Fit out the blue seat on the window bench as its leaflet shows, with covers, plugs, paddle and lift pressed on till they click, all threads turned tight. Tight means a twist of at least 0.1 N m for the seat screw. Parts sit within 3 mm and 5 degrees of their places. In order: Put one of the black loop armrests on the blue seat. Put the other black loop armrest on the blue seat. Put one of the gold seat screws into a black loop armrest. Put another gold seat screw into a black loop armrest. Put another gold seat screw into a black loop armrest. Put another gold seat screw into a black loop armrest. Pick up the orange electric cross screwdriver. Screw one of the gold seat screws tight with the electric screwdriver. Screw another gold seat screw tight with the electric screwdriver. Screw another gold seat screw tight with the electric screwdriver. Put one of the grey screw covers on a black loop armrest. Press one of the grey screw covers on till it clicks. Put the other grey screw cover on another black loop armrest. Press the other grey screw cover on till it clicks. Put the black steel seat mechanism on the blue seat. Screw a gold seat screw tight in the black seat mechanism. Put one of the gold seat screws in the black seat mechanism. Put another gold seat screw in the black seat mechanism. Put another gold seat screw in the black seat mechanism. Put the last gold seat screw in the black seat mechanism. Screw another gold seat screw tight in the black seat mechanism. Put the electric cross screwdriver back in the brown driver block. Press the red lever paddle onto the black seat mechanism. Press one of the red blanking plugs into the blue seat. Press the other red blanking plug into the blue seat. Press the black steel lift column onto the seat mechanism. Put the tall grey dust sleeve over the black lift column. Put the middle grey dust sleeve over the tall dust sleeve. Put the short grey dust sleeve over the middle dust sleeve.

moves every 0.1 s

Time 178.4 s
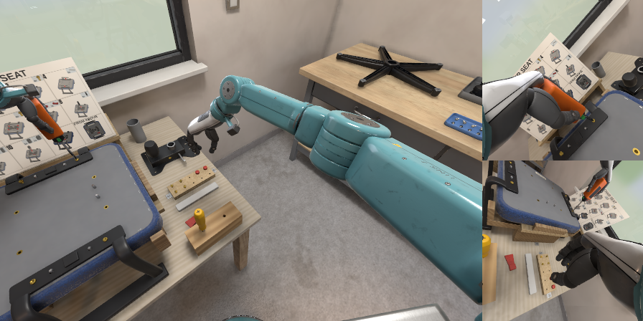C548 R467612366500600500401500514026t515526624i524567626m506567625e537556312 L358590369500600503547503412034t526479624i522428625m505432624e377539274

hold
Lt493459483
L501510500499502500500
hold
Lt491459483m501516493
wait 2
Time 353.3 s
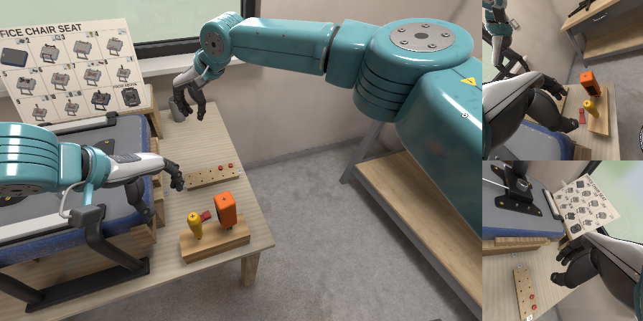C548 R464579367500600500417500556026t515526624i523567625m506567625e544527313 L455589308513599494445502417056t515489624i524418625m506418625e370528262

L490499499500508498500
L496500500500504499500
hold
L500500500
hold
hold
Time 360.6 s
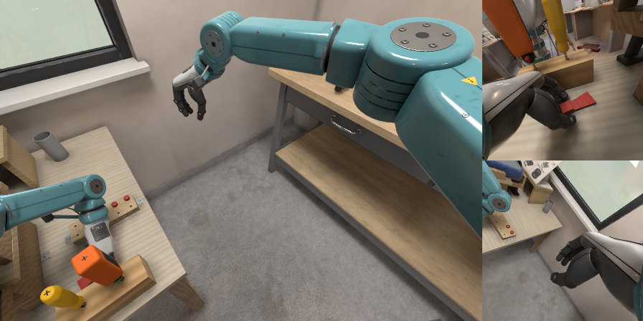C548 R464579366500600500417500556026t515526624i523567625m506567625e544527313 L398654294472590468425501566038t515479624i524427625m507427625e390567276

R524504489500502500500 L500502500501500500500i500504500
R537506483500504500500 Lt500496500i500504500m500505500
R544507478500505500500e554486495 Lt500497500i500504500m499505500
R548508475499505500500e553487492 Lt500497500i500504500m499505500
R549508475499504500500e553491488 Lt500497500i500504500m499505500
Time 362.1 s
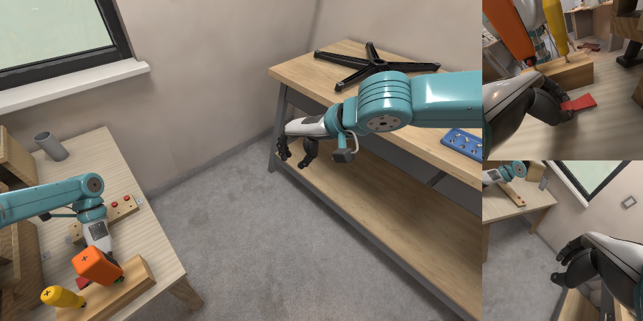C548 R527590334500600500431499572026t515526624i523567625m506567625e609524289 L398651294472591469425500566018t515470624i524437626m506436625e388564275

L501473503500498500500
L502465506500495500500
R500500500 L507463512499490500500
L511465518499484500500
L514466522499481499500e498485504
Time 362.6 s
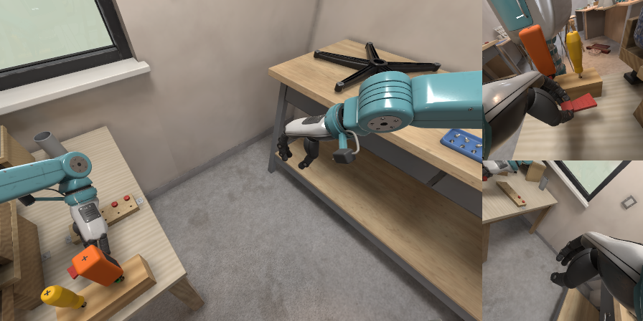C548 R527590334500600500431500572026t515526624i523567625m506567625e609524289 L401635299476591465417500555019t515470624i524437626m507436625e382556274

L516467522500481499500e498484504
L519468521500481500500
L521470520500481500500
L523472519500481500500
L526474518500481499500
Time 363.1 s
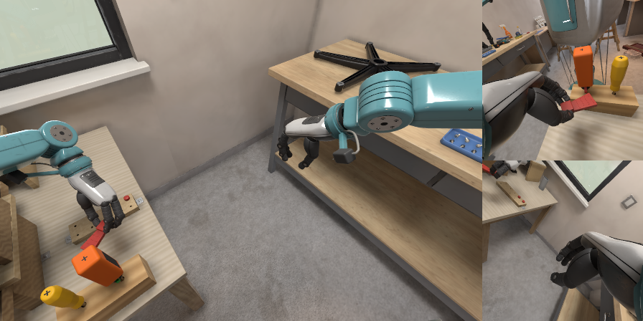C548 R527590334500600500431500572026t515526624i523567625m506567625e609524289 L411618309490591459403500523019t515470624i524437626m507436625e381549275

L530476516500481499500
L532478514500481499500t503482494i498511496e497490499
L535482511500481500500e496490498
L537484508500481500500t503479493i498512496m499509497e495491496
L538488505500481499500t503477492i498513496m499510496e494493495
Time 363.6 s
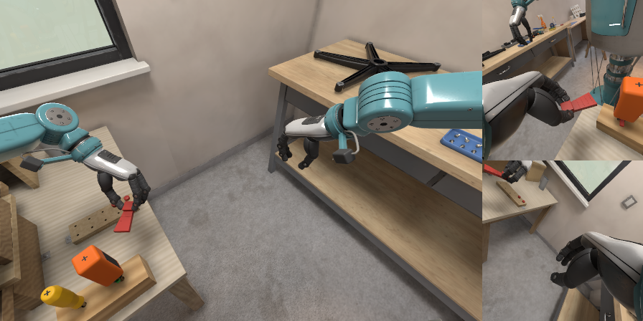C548 R527590334500600500431500572026t515526624i523567625m506567625e609524289 L430607316504591458401500489019t515470624i524437625m506436625e379544274

L539489503500481499500t503476491i498514495m499511496
L540490499500481499500
L540488497500481499500
L539487494500481500500
L538485493500481500500e497482497
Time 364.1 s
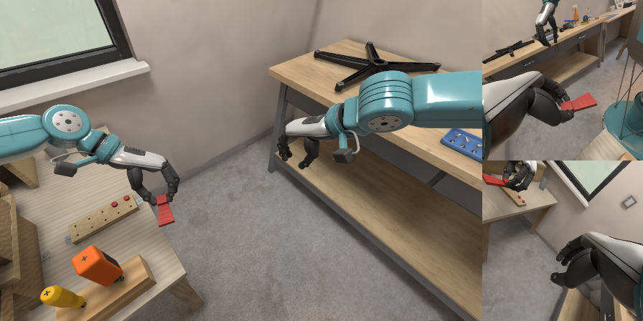C548 R527590334500600500431500572026t515526624i523567625m506567625e609524289 L451601316519591462410500456018t515470624i524437625m506436625e377539272

L535481491500481499500e498477498
L531476490500481499500e500470498
L527471490500481500500
L523467490500482500500
L517472491500485499500
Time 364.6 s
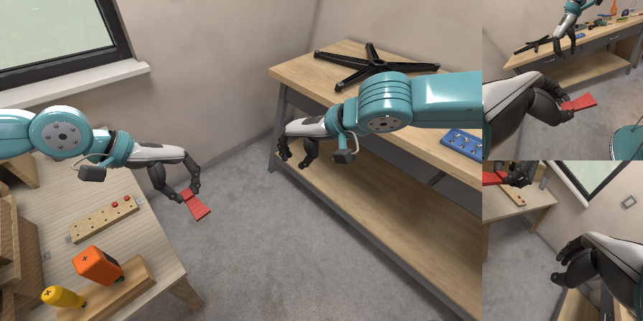C548 R527590334500600500431500572026t515526624i523567625m506567625e609524289 L467588311530591471430500428018t515470624i524437625m506436625e378522271

L510479494500489499500
L505489497499494499500
L502496499t502479493i498513496m500509496
Lt501484495i498511497m500507497
hold
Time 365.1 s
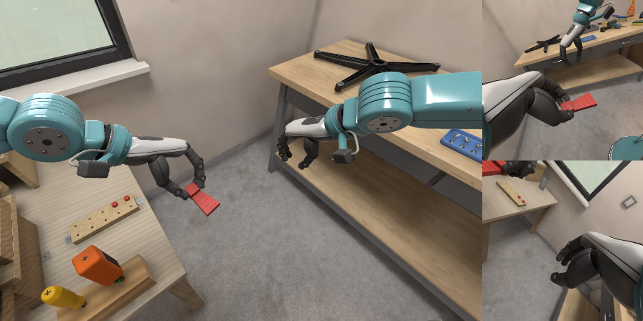C548 R527590334500600500431500572026t515526624i523567625m506567625e609524289 L470582309534590474438501422019t515470624i524437626m506436625e379515270

hold
B500501502
B502504509
B505508518
B508513527
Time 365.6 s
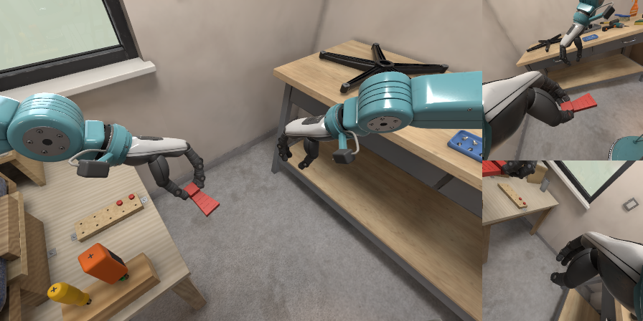C548 R527590334500600500431500572026t515526624i523567625m506567625e609524289 L470582310534590474438501422019t515470624i523437626m506436625e379515270

B510517536
B511520545
B512523552
B514527559
B516530565
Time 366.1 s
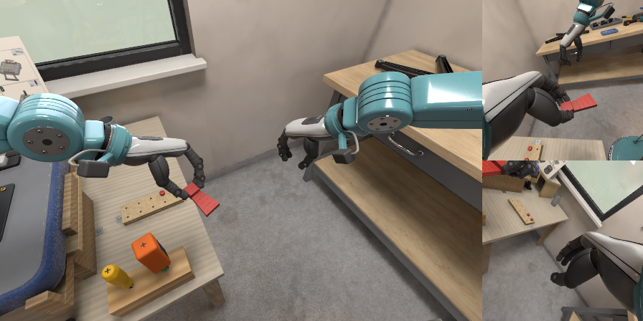C548 R527590334500600500431500572026t515526624i523567625m506567625e609524289 L470582310534590474438501422019t515470624i523437626m506436625e379515270

B517532570
B518534573
B519536576
B519536579
B518537580
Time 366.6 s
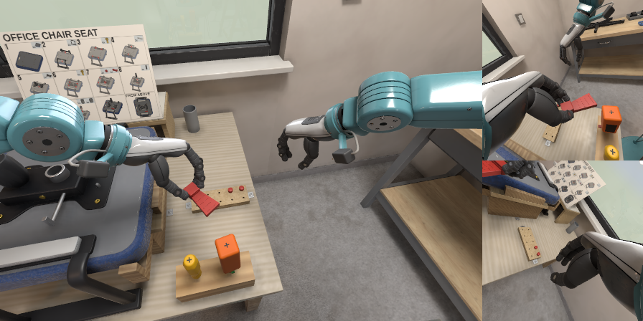C548 R527590334500600500431500572026t515526624i523567625m506567625e609524289 L470582309534590474438501422019t515470624i523437626m506436625e379515269

B518537579
B518536577
B518534575
B517532571
B516530566
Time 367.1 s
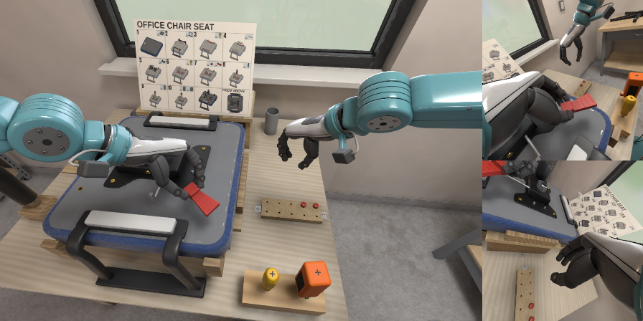C548 R527590334500600500431500572026t515526624i523567625m506567625e609524289 L470582309534590474438501422019t515470624i523437626m506436625e379515269

B515527560
B513524553
B511521546
B510518538
B508513530
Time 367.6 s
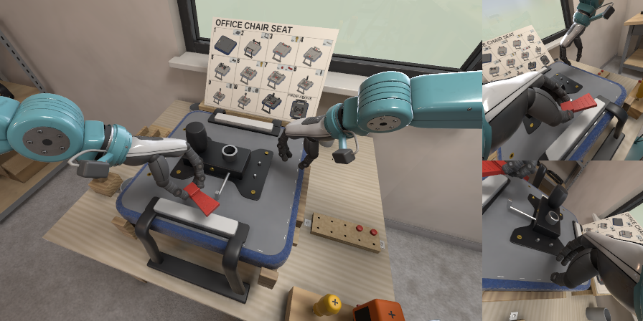C548 R527590334500600500431500572026t515526624i523567625m506567625e609524289 L470582310534590474438501422019t515470624i523437626m506436625e379515270

B506509521
B503505511
hold
hold
hold
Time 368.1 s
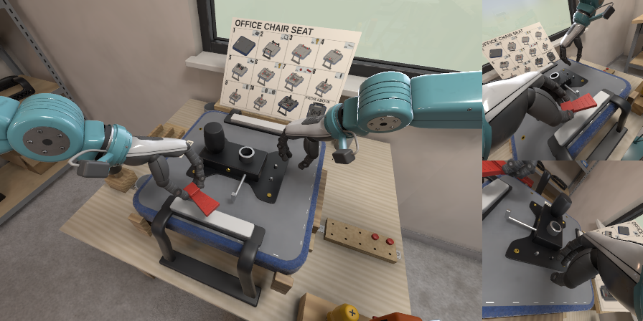C548 R527590334500600500431500572026t515526624i523567625m506567625e609524289 L470582310534590474438501422019t515470624i523437626m506436625e379515270

hold
hold
hold
hold
L511496502500496500500
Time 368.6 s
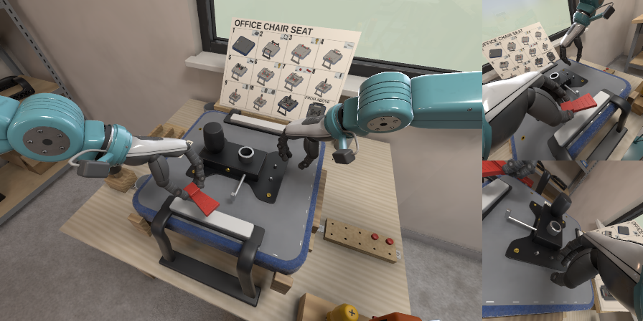C548 R527590334500600500431500572026t515526624i523567625m506567625e609524289 L471582310534590474439501421019t515470624i523437626m506436625e379515270

L524492505500491500500e518487514
L535491507500487501500e521497521
L539493508499484501500t502481493i498512495e525506526
L534505508500485500500t502478493i498514495m500509497e524512526
L525519506500488499500t503475491i498514494m500510496
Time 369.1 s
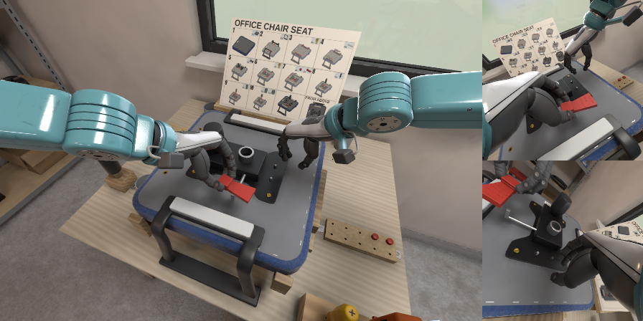C548 R527590334500600500431500572026t515526624i523567625m506567625e609524289 L488581313538591482458500409019t514470624i523438625m506436625e391514280

L514523503500492499500
L504519501
L500511500t502481494i499511496m500507497
Lt502483495i499510497m500506498
hold
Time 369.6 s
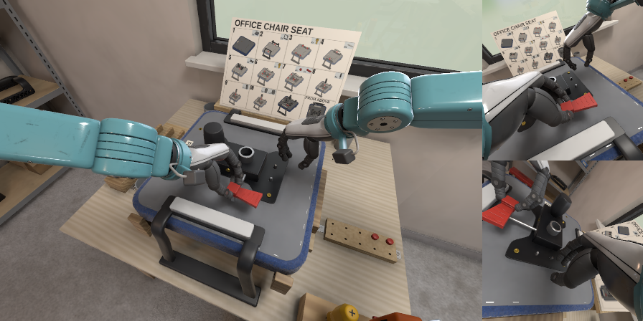C548 R527590334500600500431500572026t515526624i523567625m506567625e609524289 L490588314539591484463500407019t514471624i523438625m507436625e394522285

Lm499506498
hold
hold
hold
L501500500
hold
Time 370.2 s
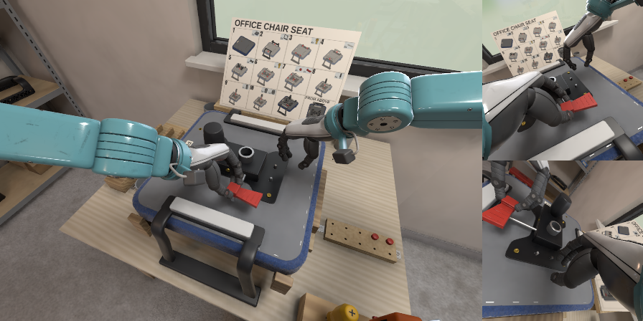C548 R527590334500600500431500572026t515526624i523567625m506567625e609524289 L490588314539591484463500407019t514471624i523438625m507436625e394522285

hold
hold
L499502500501497501500
L499503500501493501500
L499505500501494500500
L499506500500497500500
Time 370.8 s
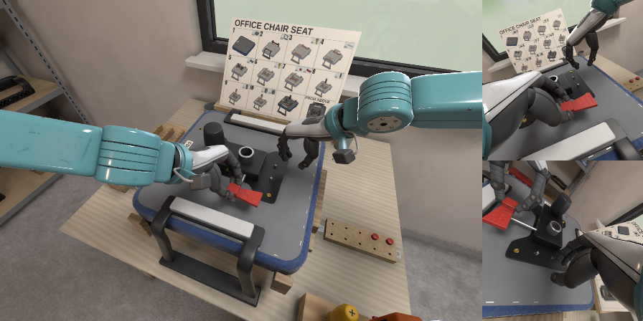C548 R527590334500600500431500572026t515526624i523567625m506567625e609524289 L490589314540591488469501405019t514471624i523438625m507436625e394525285

L499507500
L500507500e503502502
L500506500
L500504500
hold
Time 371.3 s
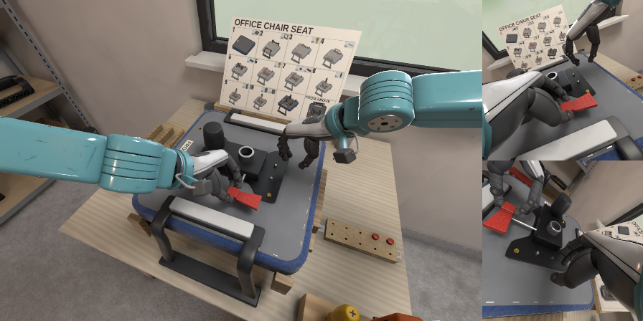C548 R527590334500600500431500572026t515526624i523567625m506567625e609524289 L490592314540591488470500405019t514471624i523438625m507436625e394526286

Lt503483495
hold
hold
L500502500
L500505500
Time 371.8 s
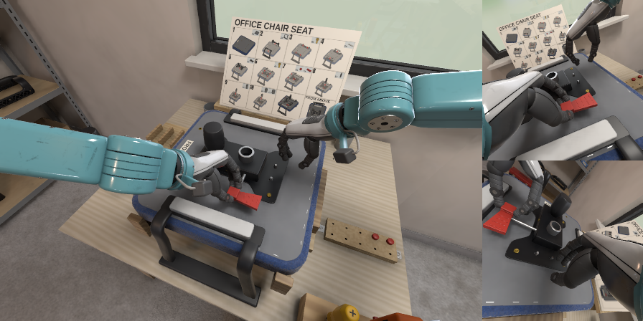C548 R527590334500600500431500572026t515526624i523567625m506567625e609524289 L490592314540591488470500405019t515471624i523438625m507436625e394526286

L500507500
L500508500t503481494i498511496m500507497
L500510500t503479493i498513496m500508497
L500512500t503477492m499509497
L500513500t502475491m499510496
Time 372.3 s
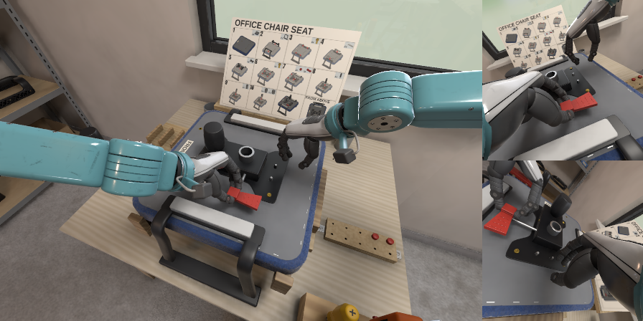C548 R527590334500600500431500572026t515526624i523567625m506567625e609524289 L490593314540591488469501405018t516471624i523438625m507437624e394528286

L500515500
hold
hold
hold
Re502505499
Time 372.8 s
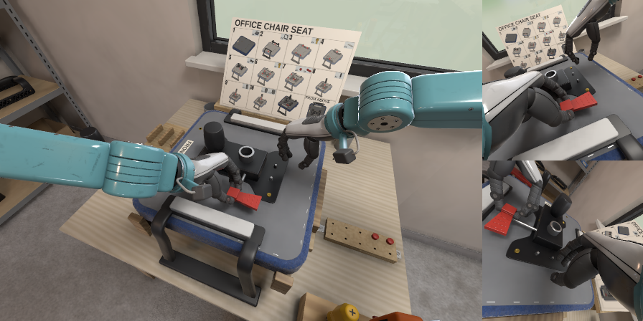C548 R527590334500600500431500572026t515526624i523567625m506567625e609524289 L490594314540591488469502405018t516471624i523438625m507437623e394529286

Re503513499
Re504522499
Re505524498
Re502523499
Re501522499
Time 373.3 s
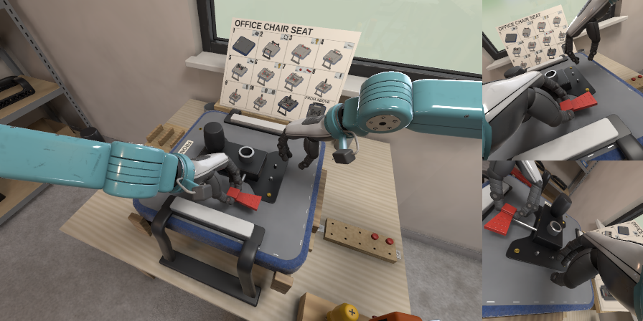C548 R527590334500600500431500572026t515526624i523567625m506567625e611535289 L490595315540591488469502405018t516471624i523438625m507437623e394529286

Re500522499
Re500523498
Re499523498
Re498523498
Re496523499
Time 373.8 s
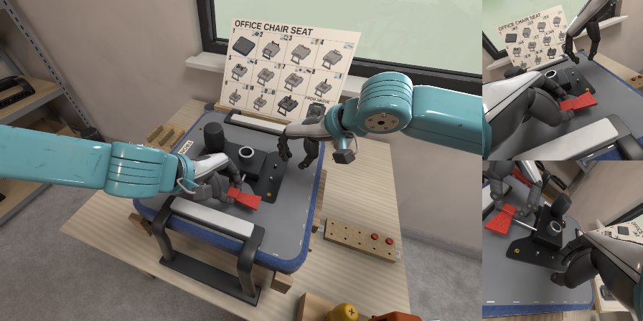C548 R527590335500600500431500572026t515526624i523567625m506567625e611547288 L490595315540591488469502405018t516471624i523438625m507437623e394529287

Re495524499
Re495525498
Re493526498
Re493522498
hold
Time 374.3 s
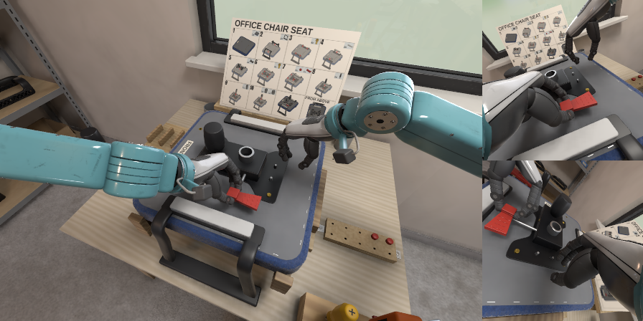C548 R527590334500600500431500572026t515526624i523567625m506567625e608559287 L490595315540591488469502405018t516471624i523438625m507437623e394529287

hold
hold
R511497494500502500500i500501500m500501500 L500510499499498502500t501482494i499509497m499507498
R525495488500505500500 L500509498498498503500t500495499i500503500m500502500
R540500486500508500500 Lt500501500i500499500m500499500
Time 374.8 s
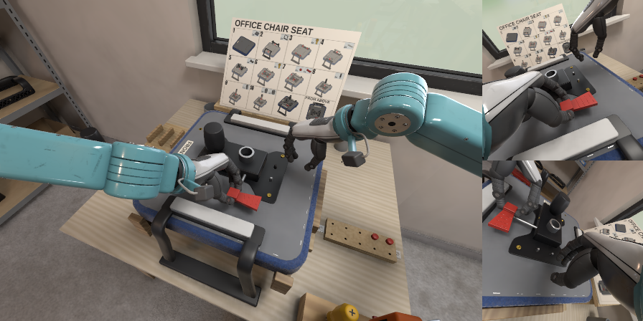C548 R532589332500600501433500574027t515526624i523568625m507567625e612558283 L490595314539591488470501404019t516471624i524438625m507437624e395529287

R548508488499510500500 Lt500501500
R551516491499510500500 Lt500502500i499499499m500499499
R550523494500510500500 Lt500502500i500498500m500498500
R549528497500510500500 L500506499t500506500i500492500m500493501
R548531497500510500500 L500507500t500507500i500489500m499489502
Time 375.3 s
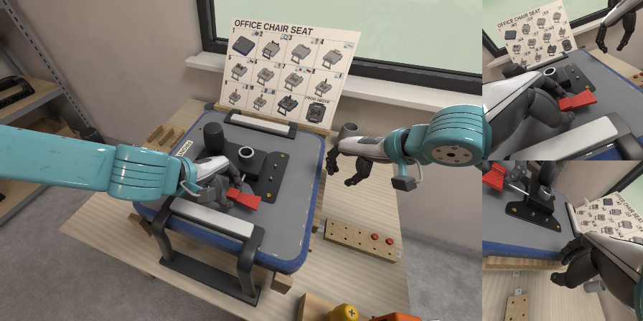C548 R557598327500600500448500585027t515526624i523568625m507568625e626544260 L490597314539591488471500404026t516475624i523433625m507434622e395530287

R547532496500510500500 L500501500t499506500i500492500m499487503
R546533495500510500500 L501492499i500497500m499488503
R545534493500511499500 L501484500m499495501
R544534490500511499500 L501481500e501482498
R543534487500510500500 L498475501m500505500e499476495
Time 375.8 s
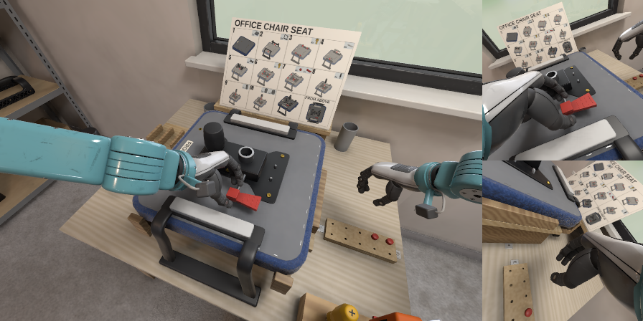C548 R581615324500600500465500594027t515526624i523568625m507568625e629532250 L490592314538592488471499404043t515481624i523426625m506420626e395526286

R542534484500510500500 L495467503500500501500e496471491
R541533479500510500500 L483464509500500502500e490469484
R538531475500510500500 L471466514501500503500e483470477
R533530474500509499500 L464470518501499503500
R526530476500508499500 L461473520501499504500
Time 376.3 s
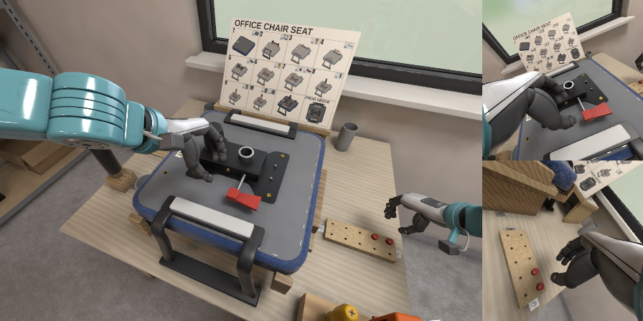C548 R602632312500600500482500598027t515526624i523568625m507568625e629531245 L479575319535593489472499404041t515481624i523426625m506425626e388511277

R515527484 L459476522501500504500
R505520494 L458479522501500504500
R500511499 L457482522501499504500
L456483522501499505500
L456484522501500505500
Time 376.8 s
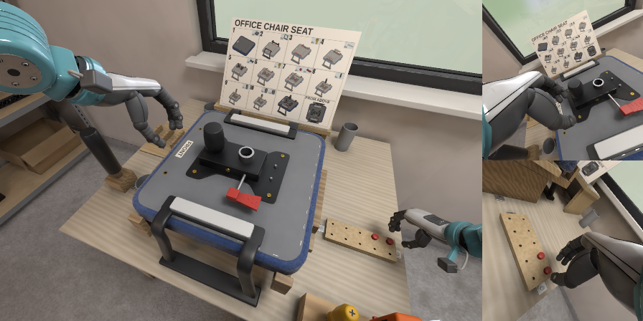C548 R605640308500600500486500599027t515526624i523568625m507568625e629535245 L457564331529595491473499404041t515481624i523426625m506425626e379510267

L456485522501500504500e491502489
R500501500 L456485522501500504500e493501491
L457484521501499504500e495502494
L466486517501499504500e497501496
L475490513501500503500
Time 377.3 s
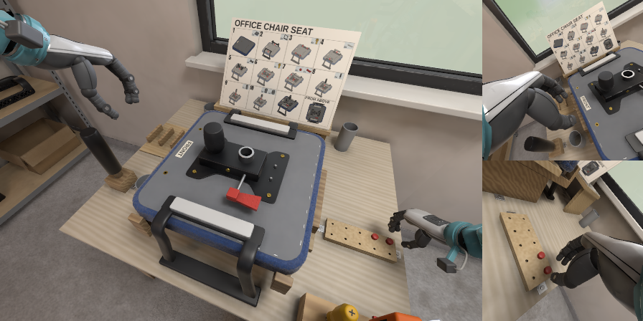C548 R605641308500600500486500599027t515526624i523568625m507568625e629535245 L435556342522597493474499404041t515481624i523426625m506425626e375511263

L487494507
hold
hold
hold
R499506500499501501500
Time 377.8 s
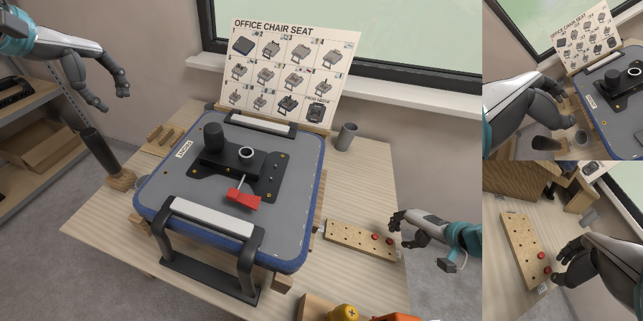C548 R605641308500600500486500599027t515526624i523568625m507568625e629535245 L431554344521598493473499404041t515481624i523426625m506425626e375511263

R497512501
R497516501
R499515501
R500512500
R500509499
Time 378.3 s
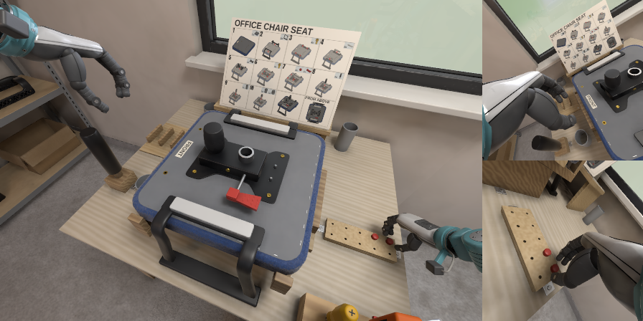C548 R605648308500600499487500599027t515526624i523568625m507568625e629540249 L432554344521598493473499404041t515481624i523426625m506425626e375511263

R500506499
R500504500
R500503500
hold
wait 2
Rt500504500i500496500m500496500
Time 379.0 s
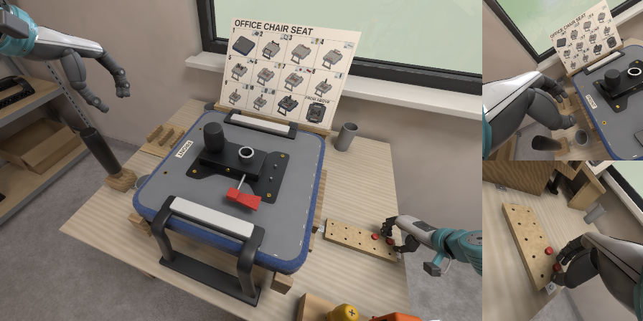C548 R605650308500600500487500599027t515526624i523568625m507568625e628541251 L432554344521598493473499404041t515481624i523426625m506425626e375511263

hold
Rt500504500i500496500m500496500
Rt500504500i500496500m500496500
Ri500496500m500496500
Rt500503500i500496500m500496500
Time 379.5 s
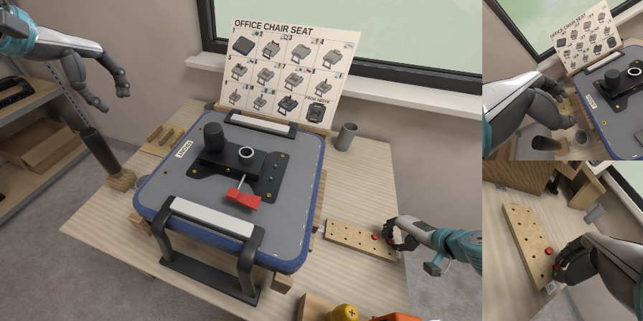C548 R605650308500600499487500599015t515532624i523562625m507561625e628541251 L432554344521598493473499404041t515481624i523426625m506425626e375511263

Rt500504500i500495500m500496500
Rt500504500i501500500m500496500
Rt501500500i500499500m500501500
Rt500504499i499497499m500499499
hold
Ri499496499
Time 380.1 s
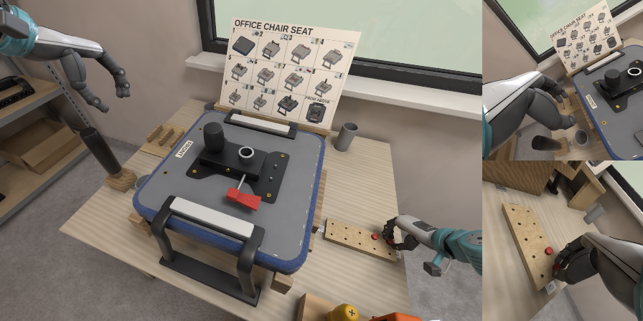C548 R605650308500600500487500599011t515533624i524560626m507559625e628541251 L432554344521598493473499404041t515481624i523426625m506425626e375511263

R500498500m500498500
R500494500t501504499
R500488500t501505499
R500484500i500497499
R498477501
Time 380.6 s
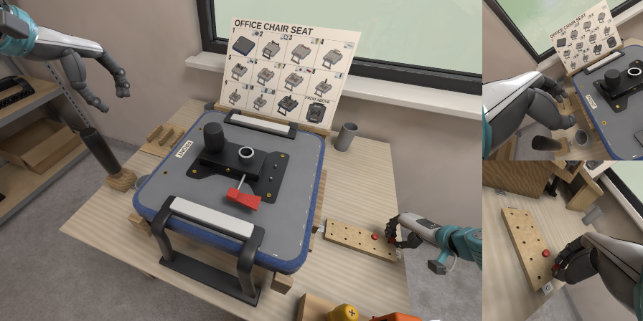C548 R605645308500600500487500599011t515533625i524560626m507559625e629538248 L432554344521598493473499404041t515481624i523426625m506425626e375511263

R493468503500499500500
R485462508500497500500
R473462514500495500500m500498499
R465463517500494500500
R462463517500494500500t501506498
